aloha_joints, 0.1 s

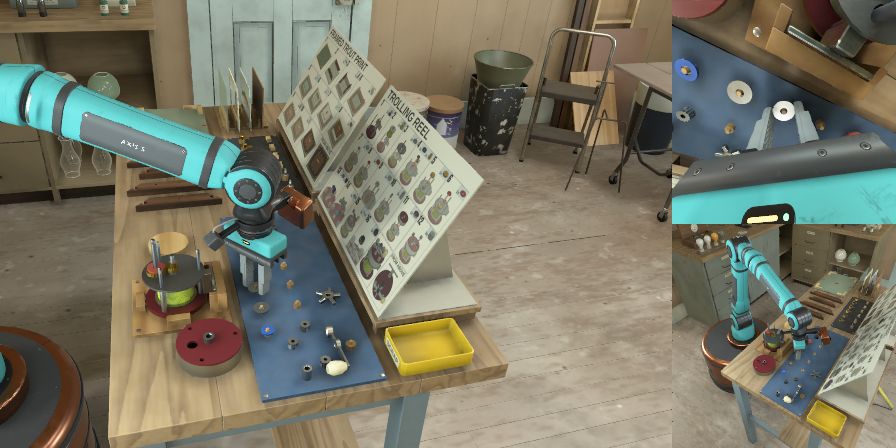R joints 43 10 97 0 73 -61, 562 -468 19, 0 0 -100, -31 95 0, 28. Camera 113 -1252 742, 53 65 -54, 80 -60 6
[0.752, 0.169, 1.694, 0.001, 1.274, -1.067, 0.26]

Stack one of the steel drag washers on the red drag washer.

[0.752, 0.168, 1.691, 0.003, 1.277, -1.068, 0.00]
